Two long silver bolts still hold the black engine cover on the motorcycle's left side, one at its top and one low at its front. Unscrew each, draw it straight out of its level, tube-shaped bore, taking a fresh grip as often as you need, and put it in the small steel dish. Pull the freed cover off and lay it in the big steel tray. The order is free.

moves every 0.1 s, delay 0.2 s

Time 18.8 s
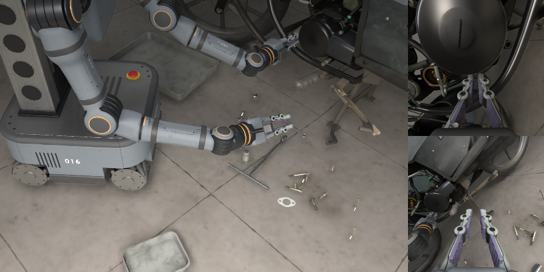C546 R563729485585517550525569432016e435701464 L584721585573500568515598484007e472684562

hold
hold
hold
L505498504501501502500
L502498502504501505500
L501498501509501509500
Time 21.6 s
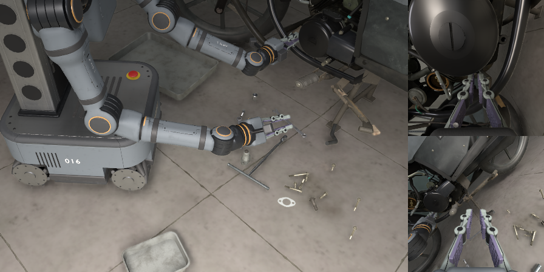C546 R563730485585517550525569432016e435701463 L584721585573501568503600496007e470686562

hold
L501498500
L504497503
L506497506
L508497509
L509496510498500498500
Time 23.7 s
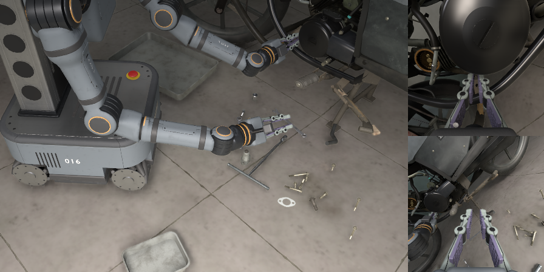C546 R563729485585517550525569433016e435701464 L584721584573500568537584460008e472684562

L500500501499501499507
L498500499
L497499499501500501500
R499498500 L497498499503500503500
L497498498508500507500
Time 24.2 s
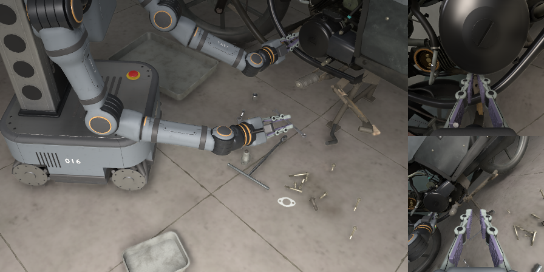C546 R563730485585517550525569432016e435701464 L584721584574500567537584459015e471685562

R499499500 L498498499512500511500
L499497500515500514500
L499497501517500516500
R500499501 L500498502517500516500
L500498502517500515500
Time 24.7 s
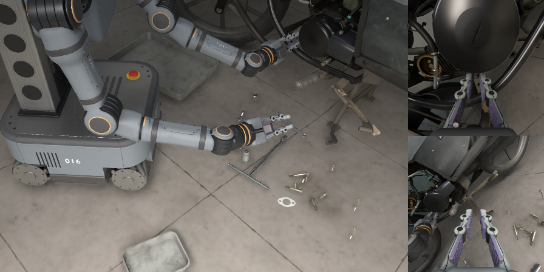C546 R562729485585517549525569432016e435701463 L584721584574501567525593472015e470686562

L502497503513500511500
L503497504508500508500
L503497505504500504500
L503497505
L503497505
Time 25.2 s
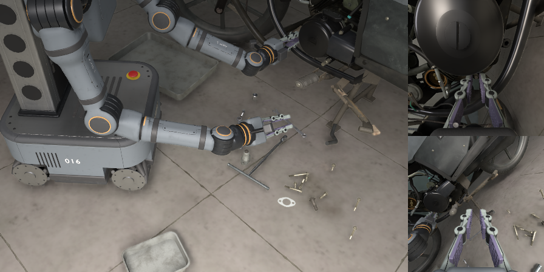C546 R563729485585517550525569432016e435701464 L584721585574501568508599491015e470685562

hold
R500499500
hold
hold
L503497504500499499492
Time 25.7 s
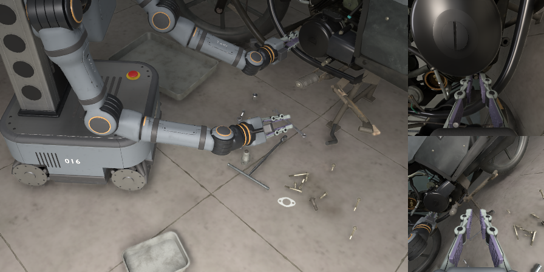C546 R563729485585517550525569432016e435701464 L584721585574501567506600492015e470686562

L503497504500499499492
L503497505500500499492
hold
L503497505500500500493
hold
hold
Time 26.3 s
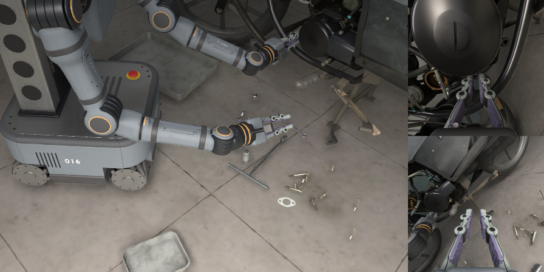C546 R563729485585517550525569432016e435701464 L584721585574501568506600492008e470685562

L503497506500500499500
hold
hold
hold
hold
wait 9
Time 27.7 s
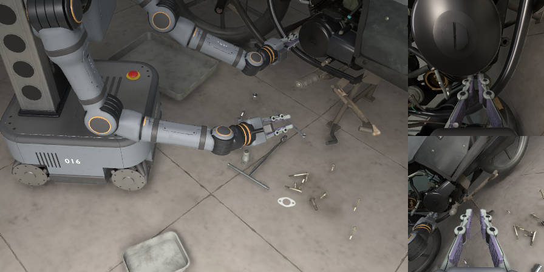C546 R563729485585517550525569432016e435701464 L584721584574501568506600493007e470685562

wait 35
L505496508501500501500
L506496509502500502505
L507495511504500503500
L508495512505500504500
L509495513506499505500
L509494513505499505500
L509494513504499504500
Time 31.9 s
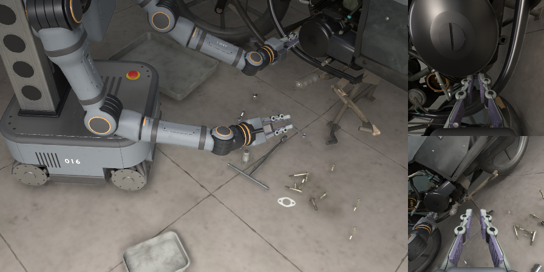C546 R562729485585517550525569432016e435701464 L584721585574501567501600498012e470686563

L509494513503500503493
L509494513503500502493
L509494512502500501493
hold
L510495512501499500495
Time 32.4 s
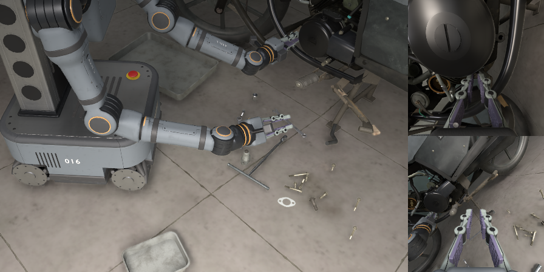C546 R563729485585517550525569433016e435701464 L584721585574502567497600501010e470686563

L510495513502500500495
L510495513502500500495
hold
hold
hold
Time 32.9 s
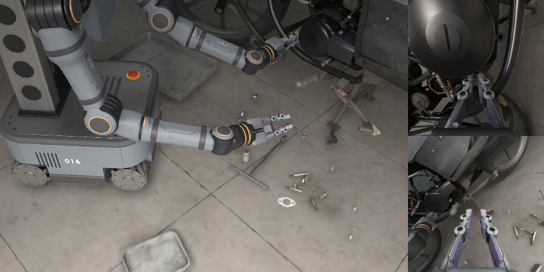C546 R563729485585517550525569433016e435701464 L584721585574502568496600502008e470686562

L510495513498500496500
L510495513494500494500
L510495513490500491500
L510495513488500489500
L510496513487499487500
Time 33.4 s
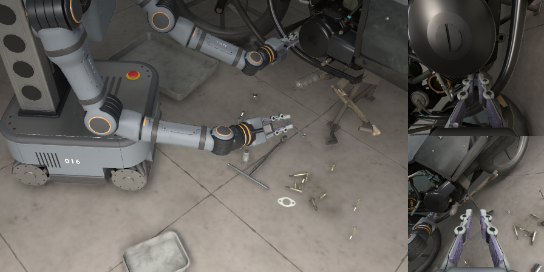C546 R563729485585517550525569433016e435701464 L584721585574501567499600499007e470686563

L510496513487499487500
L510496513489499489500
L510496513491500492500
L510496514493500494500
L510496514494500494500
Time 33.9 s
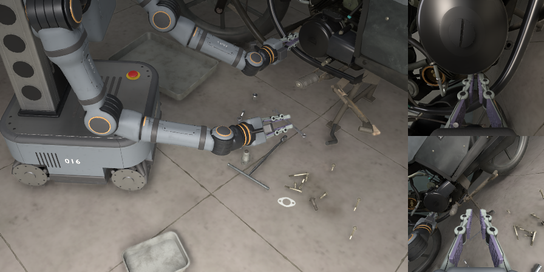C546 R563729485585517550525569433016e435701464 L584721585574501568515598483007e471685562

L510496514495500494500
L510496514495500495500
hold
hold
hold
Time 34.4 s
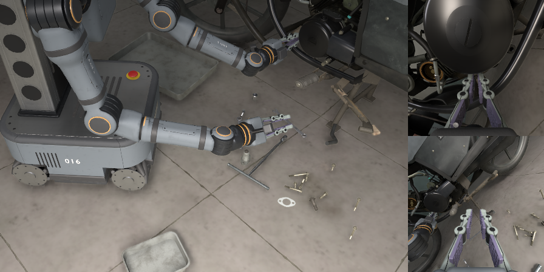C546 R563729485585517550525569433016e435701464 L584721585574500567521595477008e471685563

L507496511500500500500
L505496507502500502500
L503497504506500506500
L501497502511499510500
L501497501514499512500
R499499500 L500497501515500513500
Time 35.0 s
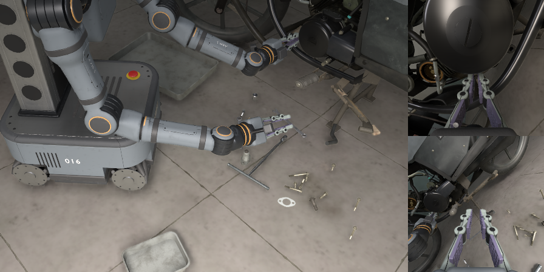C546 R563729485585517550525569432016e435701464 L584721585574501567519596478008e470686562

L500497501513500512500
L499498499511500510500
L498498498
L497499496
L496499495
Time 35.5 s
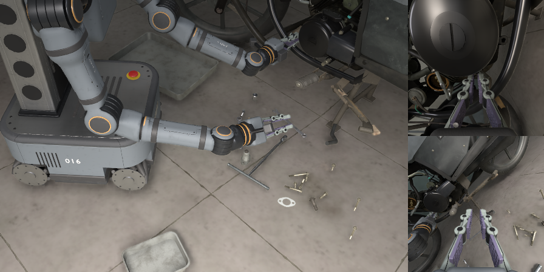C546 R563729485585517549525569432016e435701464 L584721585573501568501600497007e470685562

L495499493
L495500492
L494500490
L493500489500501500500
L492500488
hold
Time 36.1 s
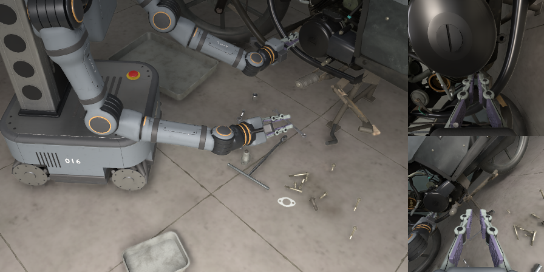C546 R563730485585517550525569432016e435701464 L584721585573500569499600500007e471685562

hold
hold
R500499500 L500500500
L500499501
hold
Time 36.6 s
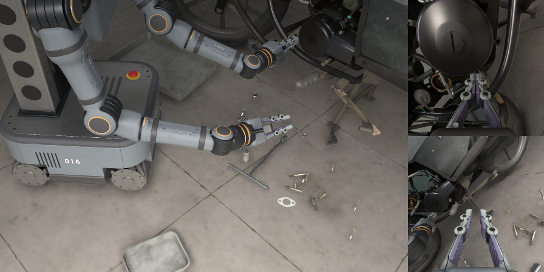C546 R562730485585517549525569432016e435701463 L582721581574501568499600500000e468687560

L499498501500500500515
L497498503
R500499500 L496498505501500500500
L498498506
R500499501 L500498505
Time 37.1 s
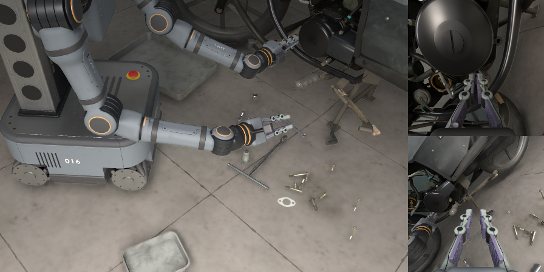C546 R563729485585517550525569432016e435701463 L582721582573501568499600500014e467687561

L502498504
L502499503
L503499503
L503499504
L504498504
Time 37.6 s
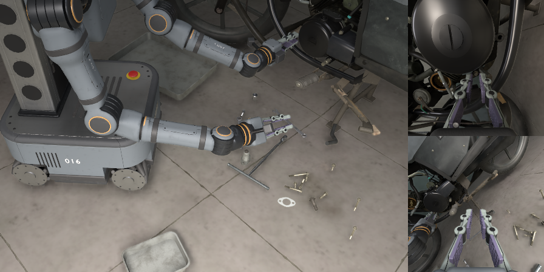C546 R563730485585517550525569432016e435701464 L582721584573500568499600501015e468687562

L503499503
L502499502
hold
hold
hold
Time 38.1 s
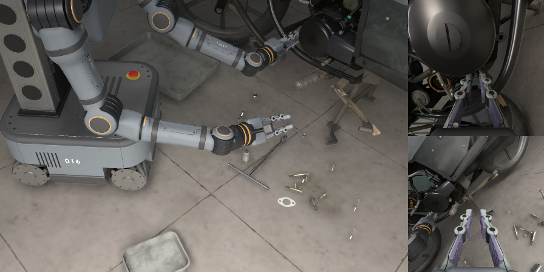C546 R563730485585517550525569432016e435701464 L584721585573500568499600501015e470686562

L499498500500500500485
hold
hold
hold
hold
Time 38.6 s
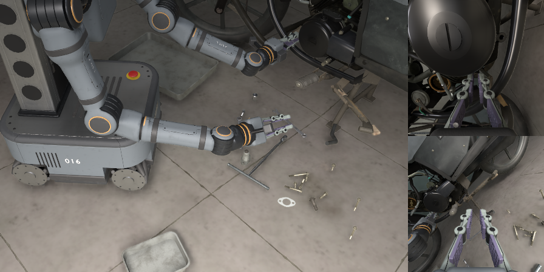C546 R563730485585517550525569432016e435701464 L584721585573500568499600501008e470686562

hold
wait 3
L499499501498500498500
L499499501492500492500
L499499501485500486500
L499499500483500484500
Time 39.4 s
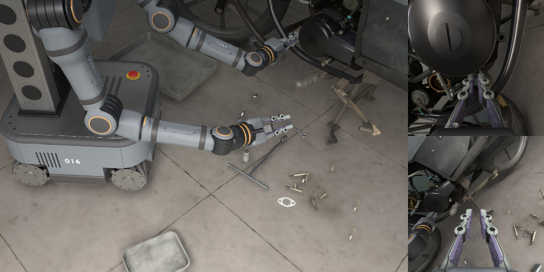C546 R563730485585517550525569432016e435701464 L584721585573500568500600500007e470686562

L500498500487500489500
L500498500
L500498500498500498500
hold
hold
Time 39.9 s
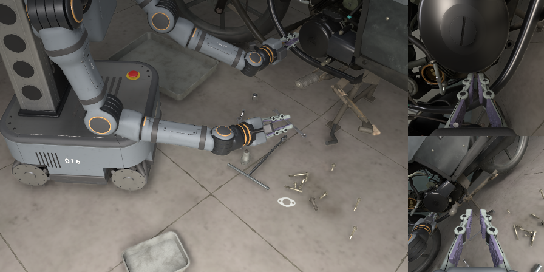C546 R563730485585517550525569432016e435701464 L583721585573501568515597483007e470686562

hold
L500497500500500499510
L500497500500500499507
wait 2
L499500501
hold
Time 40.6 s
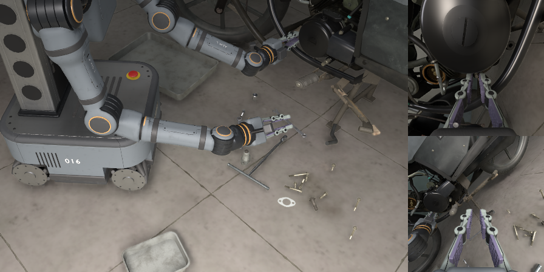C546 R563730485585517550525569432016e435701464 L584720585573500568516597483015e470686562

hold
hold
R501497500 L497499498500500501500
R503496499499499500500 L495499497501501501500
R505494499498499499500 L493500494502502502500
R507493498497498499500 L491502492503502504500
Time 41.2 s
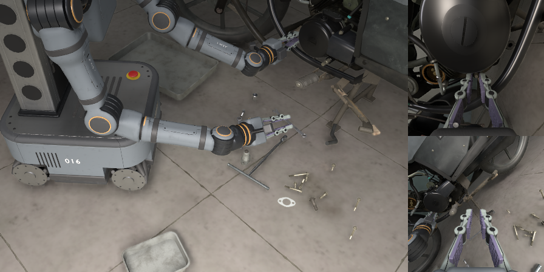C546 R563730485585517550525569432016e435701464 L583721585573500568516597483015e470686562

R510491498497498498500 L491507489504500507500
R511489497496498499500 L491512487505497510500
R512489497496498499500 L492514486506494514500
R512488497496497499500 L491512486507492517500
R513488497496497498500 L492508486507492520500
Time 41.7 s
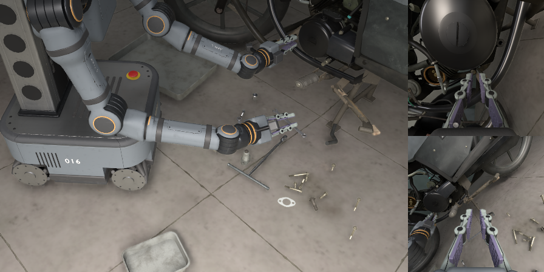C546 R566727484584518551528566431016e439700462 L580723581574503567508599487015e466688560

R513488497495497498500 L493503487507492521500
R512488498495498498500 L495497488506493522500
R512489497496498498500 L497493489506494522500
R512488497496498498500 L499489490505495522500
R513489497496497499500 L500487489505496523500
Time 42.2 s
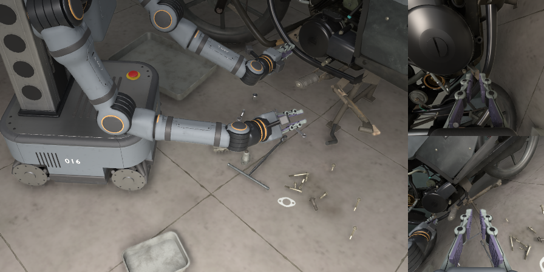C546 R572722483582520553533560427016e446698461 L577727575562516577478597498015e474679555

R513488497496497499500 L502484488504498523500
R513488497496497499500 L504482488504500523500
R512488497495498498500 L506480487504503523500
R512488498495498498500 L508479486504504523500
R512489497495498498500 L510478485503507522500
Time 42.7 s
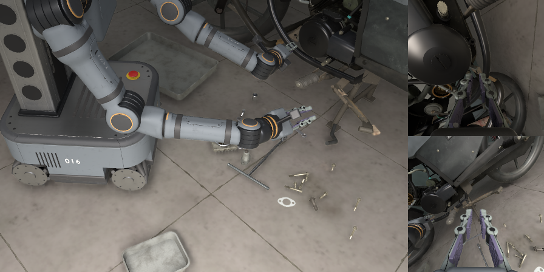C546 R577718482581521555536556426016e451695459 L578722570552528580449586503015e480672552

R512488497496497498500 L512477486503508521500
R512488497496497499500 L513477485503510520500
R512488498496497499500 L514476485504512519500
R513488498496498499500 L515477484505514518500
R512488498496498498500 L515478485505515517500
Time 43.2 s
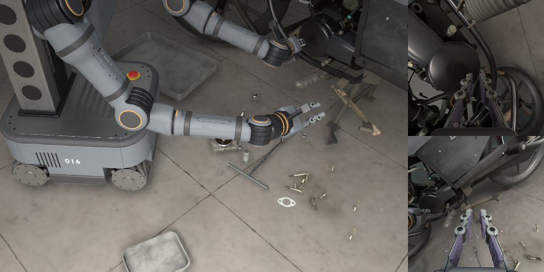C546 R583714481579523557541550424016e457691458 L583713564549540577425565514015e485663550

R512489497496498498500 L516478485506516516500
R511489497496498498500 L516479486507517515500
R509490498496498499500 L517481487508518514500
R507492499 L517482488508519513500
R505493499498499499500 L516485490509519512500
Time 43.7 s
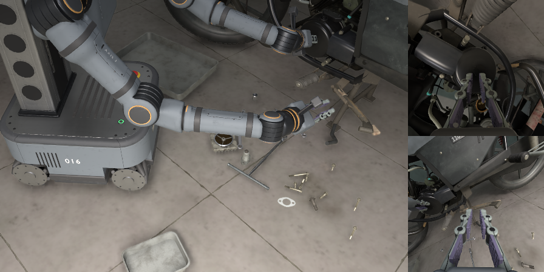C546 R588709479578524558545544422016e464687457 L590704557554547570417542536015e487656549

R504496499 L515486491509519511500
R502496499499499500500 L514489492510519510500
R501498500 L514491493509519510500
L513493495510519510500
L512494496510519509500
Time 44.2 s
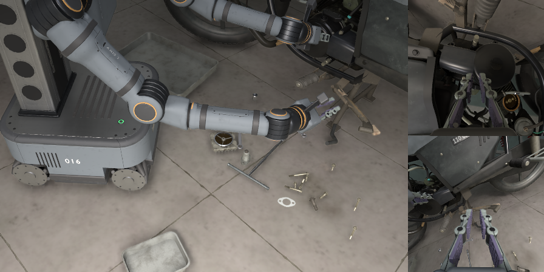C546 R591707479577525559546542422016e467684457 L597698552563549560424521562015e487656549

L510495498509518509500
L508496499508517508500
L506497501507515507500
L504497502506513505500
L503497503504510504500
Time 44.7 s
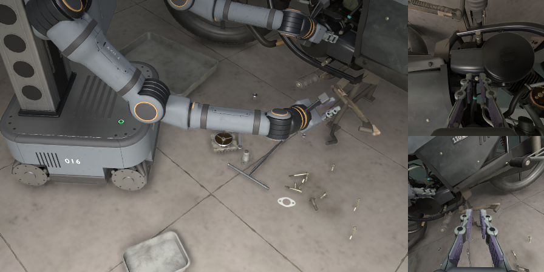C546 R591707479576526559546542422016e467684457 L603696550571551549443501582015e486660550

L502497502503507503500
hold
L499498501500502500500
L499498501
hold
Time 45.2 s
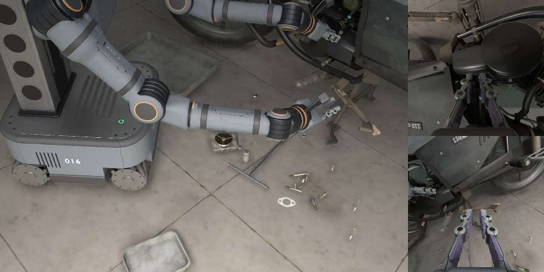C546 R591707479576526559546542422016e467684457 L605696551574553542455492589015e485663552

L499499500500500500500
R499498500
hold
Re500504500 Le501502500
Re500508500 Le501506500
Re500512500 L499498501e501510500
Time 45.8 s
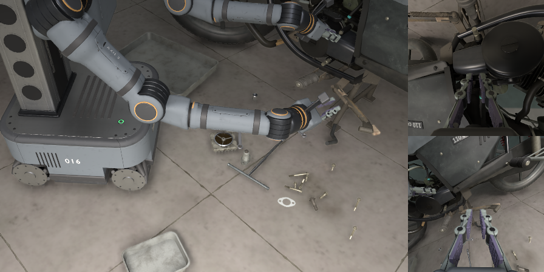C546 R591707479576526559546542422016e467684457 L605695551574553541456492589015e485664552

Re500515499 Le501512499
Re500517499 Le501514499
R499498500e500520499 Le502516499
Re500522499 Le502517499
Re501523499 Le503518499
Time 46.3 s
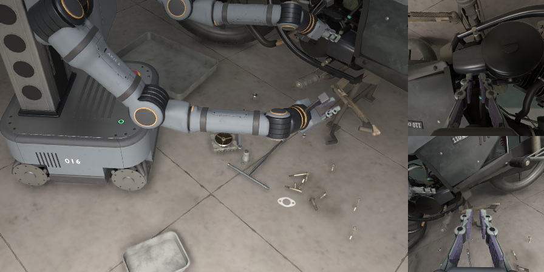C546 R591707479576526559546542422016e467689457 L604695551574553541456492589015e485669552

Re502523499 Le503518499
R500498501500500499500e503523499 Le504518499
Re503523499 Le504517499
Re504522499 Le504517499
Re504522499 Le504516499
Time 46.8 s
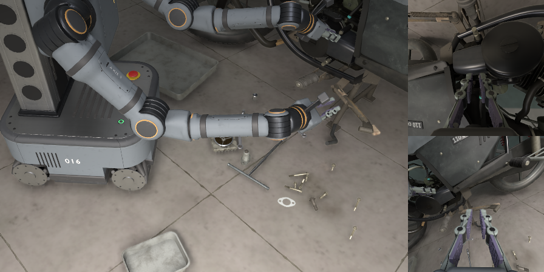C546 R591707479576526559546542422016e467699456 L604695551574553541456492589015e485677551

Re505521499 Le505516499
Re505521499 Le505515499
Re505520499 Le505515500
Re505518499 L499499500e505512500
Re504515499 Le504510500
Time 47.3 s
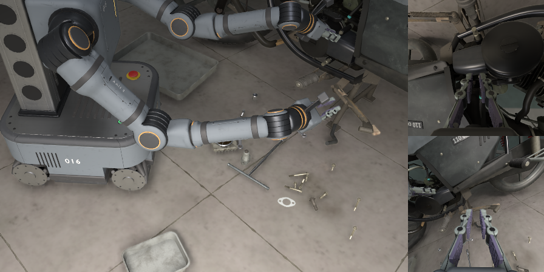C546 R591707479577525559546542422016e468708455 L604695551574553541456492589015e487685550

R499499500e504511499 Le503507500
Re503508500 Le503505500
L500500501
hold
hold
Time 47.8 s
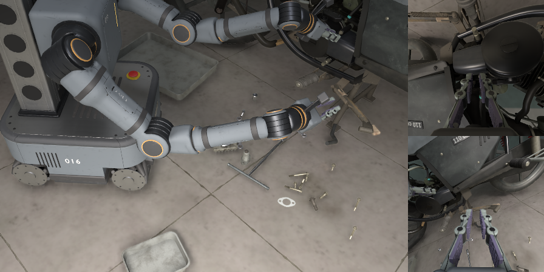C546 R591707479577525559547542422016e470715455 L604695551574553541456492589015e488689550

hold
hold
L500500501501500499500
L501500502504500498500
L502500503507500496500
L503500504509500495500
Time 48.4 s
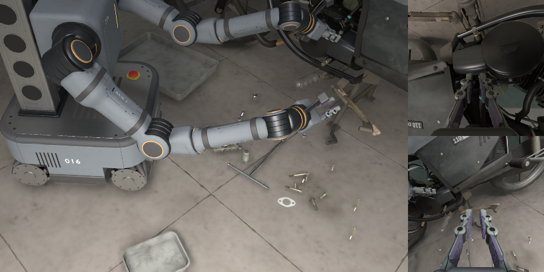C546 R591707479577525559547542422016e470715455 L605695551574552542456492589015e488690550

L504500504510500494500
L505500505511500494500
L505500505512500494500
L505500505513500494500
L504501504514500494500
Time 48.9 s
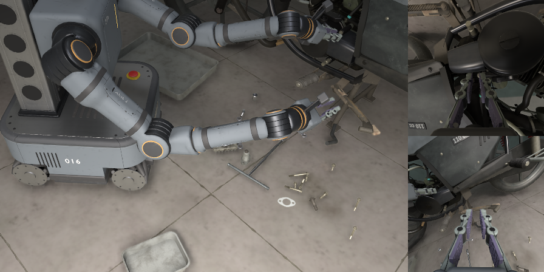C546 R591707479577525559547542422016e470715455 L606696552577542547455484588015e487692549

L503501503514500494500
L503501502515500495500
L503500503515500495500
L503500503515500496500
L503500504513500496500
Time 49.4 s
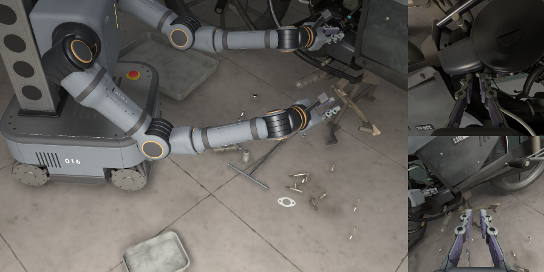C546 R591707479577525559547542422016e470715455 L608696554580525554453470583015e487693549

L503500504512500497500
L503500504510500497500
L503501504507500498500
L499499501499500500500
hold
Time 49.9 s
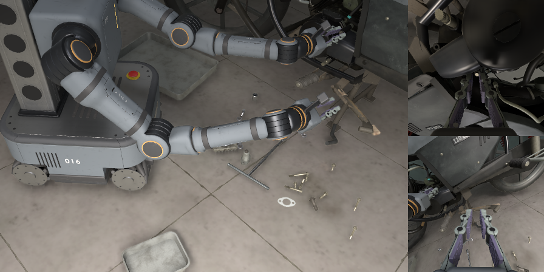C546 R591707479577525559547542422016e470715455 L610697555581509558451457576014e487692550

hold
R499498500 L499499502500500500500
L499499502
R499499500
hold
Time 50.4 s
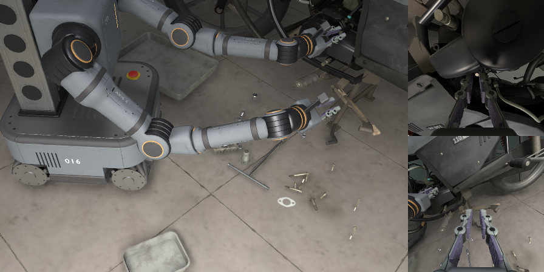C546 R591707479577525559547542422016e470715455 L610697555581509557451457576015e487693550

L498499503502499499500
hold
L499499504503499498500
L501500504
L502500504
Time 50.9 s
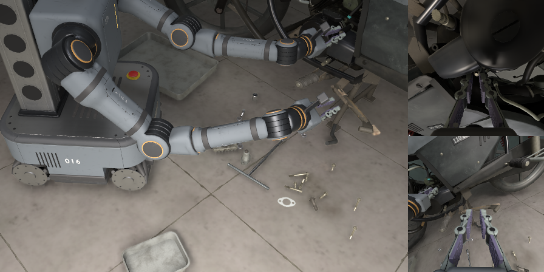C546 R591707479577525559547542422016e470715455 L609697555581507558450456575015e487693550

L499499501500500500500
hold
hold
hold
hold
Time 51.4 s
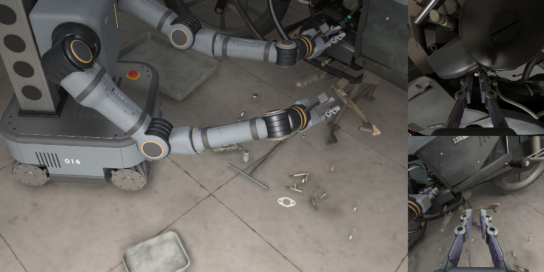C546 R591707479577525559547542422016e470715455 L609697555581506558450456574015e487693550

L499499502
L499499502500499499500
L498500502496499496500
L498500502491498492500
L498500503486498490500
L499499503484499489500
L500499503486499490500
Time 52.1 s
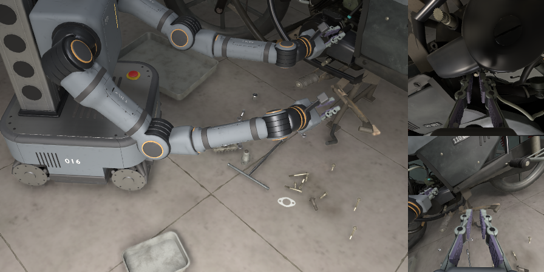C546 R591707479577525559547542422016e470715455 L609697555581505559447463576014e487693550

L502498504489499492500
L502498503
L501498503
L501499502
L501499502
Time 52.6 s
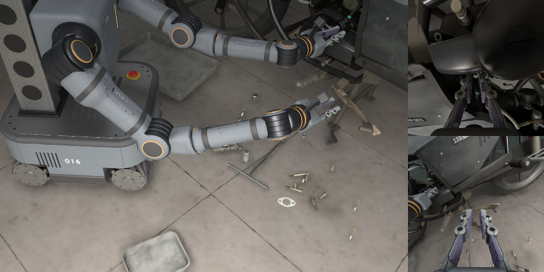C546 R591707479577525559547542422016e470715455 L610697556580506559443483580015e487692550

hold
hold
hold
L500498500502501501500
L500498499504501503486
L500498499507501505500
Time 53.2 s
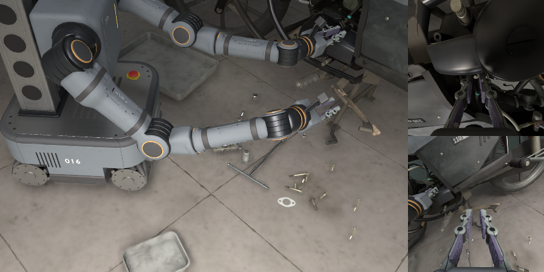C546 R591707479577525559547542422016e470715455 L610697557581506559443482580015e488691551

L500497499508501506500
L501497498510501507500
L501498500510501507500
L500498500508501506500
hold
